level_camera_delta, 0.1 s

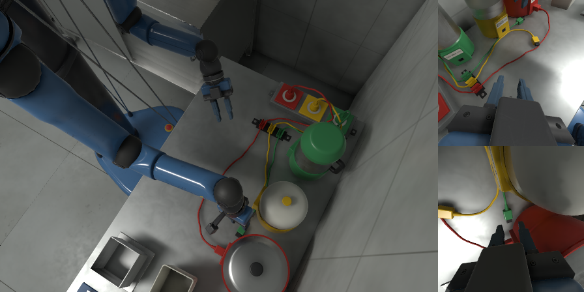R 29 1072 126, 16 96 -22, 81 -25 -53, 33. L -17 1051 477, 24 67 -70, -96 24 -10, 32. Base. Camera 1174, -3 94 33, 100 4 0

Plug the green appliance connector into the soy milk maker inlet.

R500501500499501500500 L473493495492516489500 B500500500
